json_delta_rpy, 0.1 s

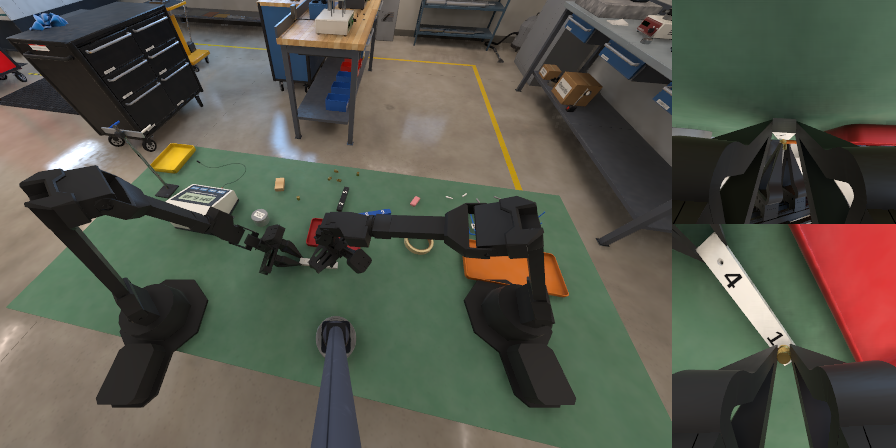R 209 11 882, 2 -1 -100, 79 -61 2, 11. L 223 115 865, -12 -82 -56, 99 -15 2, 19. Head 0 55. Camera -88 0 1508, 57 0 -82, 0 -100 0

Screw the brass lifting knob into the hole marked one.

{"right": {"rotation": {"roll": 0.2, "pitch": -0.1, "yaw": -12.5}, "grip": 0.09}, "left": {"grip": 0.22}}
